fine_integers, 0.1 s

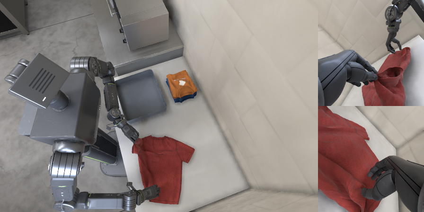R 342 -315 59, 5 2 -100, 95 31 6, 29, tips 13 18 104, 17 60 105, 3 60 105, -10 61 102, -23 62 92. L 241 -44 151, 36 -38 -85, -58 62 -53, 0, tips 14 -38 105, 19 -45 106, 2 -39 106, -10 -38 102, -23 -40 91. Base. Camera 441 -277 1208, -4 40 -92, 100 -1 -5
34246,-31489,5914,18271,25133,723,2887,1263,1848,10410,1743,5956,10505,317,6035,10493,-1024,6085,10229,-2308,6226,9162,24102,-4433,15107,-10355,26442,-7518,0,1364,-3833,10496,1931,-4494,10634,202,-3869,10559,-1027,-3812,10225,-2349,-3976,9133,0,0,0

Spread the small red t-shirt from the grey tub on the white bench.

34430,-31545,4401,18331,25215,570,2906,1274,1816,10416,1741,5975,10509,319,6053,10499,-1027,6078,10232,-2305,6210,9162,24106,-4421,15106,-10357,26447,-7515,0,1595,-6364,9314,1646,-2771,9859,385,-3182,10164,-1025,-3762,10221,-2336,-4056,9127,2,-10,-2
